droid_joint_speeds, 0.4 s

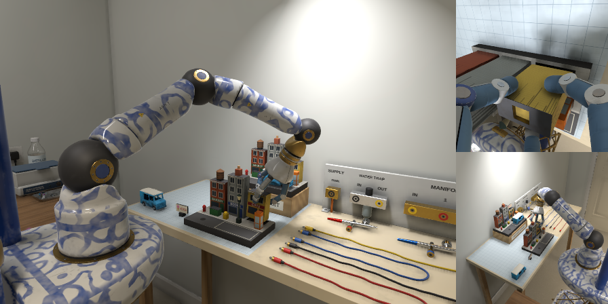R joints 0 56 -47 79 55 92 62, 526 -128 896, -11 50 -86, -48 -78 -39, 38, tips 0 -26 146, 22 11 145, -26 16 147. Torso joints 501. Base. Camera -205 -575 1206, 77 61 -19, 62 -78 1

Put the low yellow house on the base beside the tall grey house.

[0.00, 0.04, 0.01, -0.06, -0.02, 0.03, 0.04, 0.83, 0.000, 0.000, 0.000, 0.000, 0.000, 0.000, 0.000, 0.000, 0.000, 0.000, 0.000, 0.000, 0.000]
